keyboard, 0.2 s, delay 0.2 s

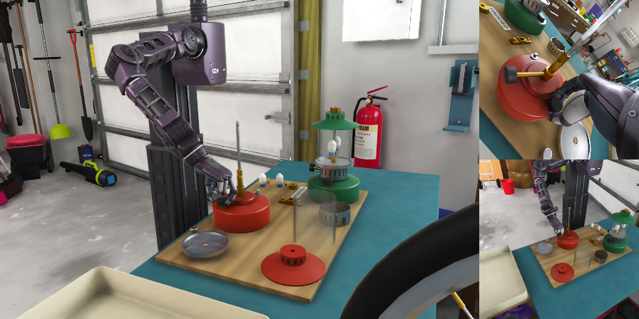R -64 367 906, 0 100 0, 97 0 -24, 27, tips 13 20 105, 20 59 106, 5 59 105, -8 34 50, -18 34 46. Base. Camera 1281, -1 28 96, 100 4 0

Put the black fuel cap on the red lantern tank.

> e6 x8 thumb 0 2 0 index 0 1 0
